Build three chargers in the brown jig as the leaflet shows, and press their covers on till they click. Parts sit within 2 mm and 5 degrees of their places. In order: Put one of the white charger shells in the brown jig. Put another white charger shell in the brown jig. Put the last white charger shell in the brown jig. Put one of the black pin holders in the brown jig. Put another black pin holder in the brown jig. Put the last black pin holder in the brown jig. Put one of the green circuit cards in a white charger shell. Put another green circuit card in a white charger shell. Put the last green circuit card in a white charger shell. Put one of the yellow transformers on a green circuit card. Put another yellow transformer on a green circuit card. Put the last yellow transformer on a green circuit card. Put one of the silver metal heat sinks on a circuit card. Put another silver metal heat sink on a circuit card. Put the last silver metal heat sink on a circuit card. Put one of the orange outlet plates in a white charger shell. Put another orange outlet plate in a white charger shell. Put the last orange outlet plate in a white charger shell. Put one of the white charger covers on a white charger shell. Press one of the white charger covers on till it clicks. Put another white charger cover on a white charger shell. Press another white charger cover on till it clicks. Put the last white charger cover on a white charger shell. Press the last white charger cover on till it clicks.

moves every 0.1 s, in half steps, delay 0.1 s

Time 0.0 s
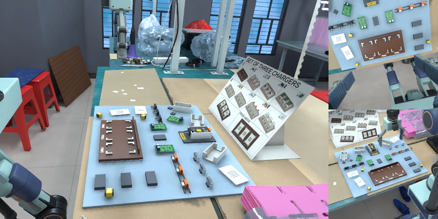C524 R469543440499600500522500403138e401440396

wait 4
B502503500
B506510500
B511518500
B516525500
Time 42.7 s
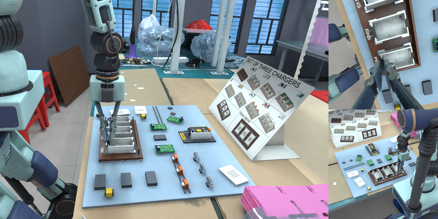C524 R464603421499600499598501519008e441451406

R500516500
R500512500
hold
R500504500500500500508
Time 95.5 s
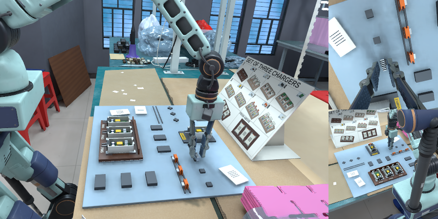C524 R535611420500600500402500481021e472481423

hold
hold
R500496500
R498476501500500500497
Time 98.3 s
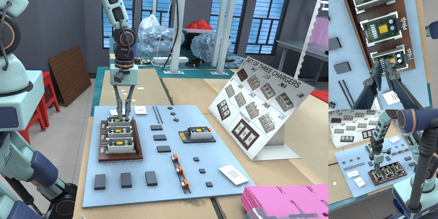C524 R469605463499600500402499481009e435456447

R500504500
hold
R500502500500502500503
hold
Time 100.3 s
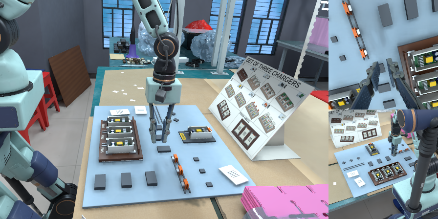C524 R505601420499600500402499482020e454461422

R564502422
R545512444
R528520468
R512516487
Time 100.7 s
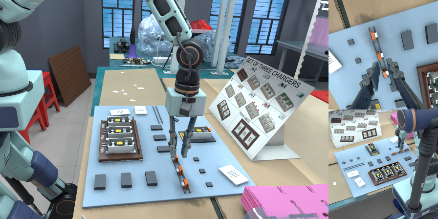C524 R519602404499600501402499482020e462467414

hold
hold
hold
R502512499
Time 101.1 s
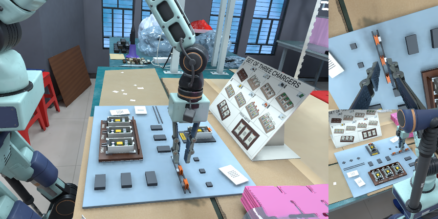C524 R520604402499600500402499482020e464469413

R502522499500498500500
R500528500
R500526500
R500520500
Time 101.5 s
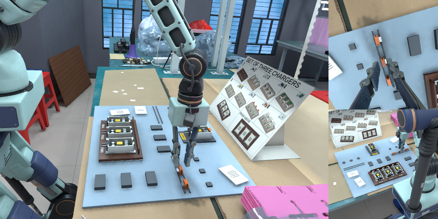C524 R521608402499600500402499481020e466471413

R500512500
R500506500
R500504500
hold
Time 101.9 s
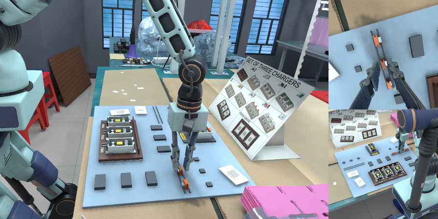C524 R521611402499600500402499481020e467473413

hold
R500498500500500500486
hold
hold
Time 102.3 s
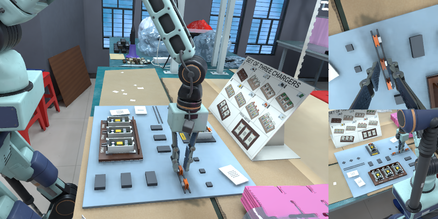C524 R521611402499600500402499481018e467473413

hold
R500498500
R500482500500500500497
R494462502
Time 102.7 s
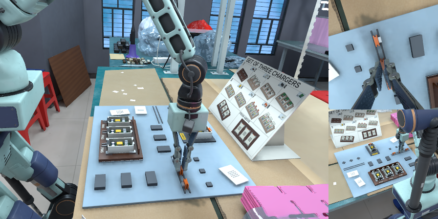C524 R521611402499600500402499481008e467473413

R475446514
R453444529
R429460544
R413480553
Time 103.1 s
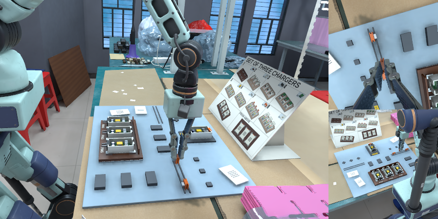C524 R516601405500600500402500481008e460465415

R408494557
R408500557
R413502553
R420502548
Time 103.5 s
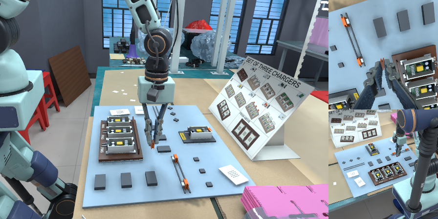C524 R494599418500600500402500481008e445454422

R441504536
R464508523
R486506509
hold
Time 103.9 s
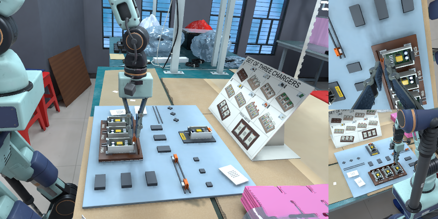C524 R483600424500600500402500481008e442452424

R500500500
hold
hold
R500504500
R501508502500502500500
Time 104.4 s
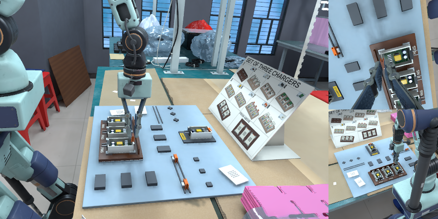C524 R482600425499600500402499481008e442453424

R501512502
R500514500
R500516500
R500516500
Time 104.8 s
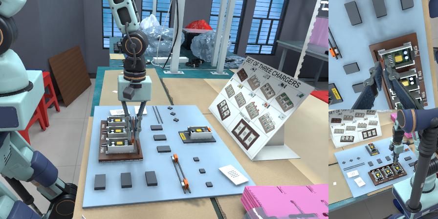C524 R482603425499600500402499482008e444454425

R500514500
R500512500
hold
R500502500500500500504
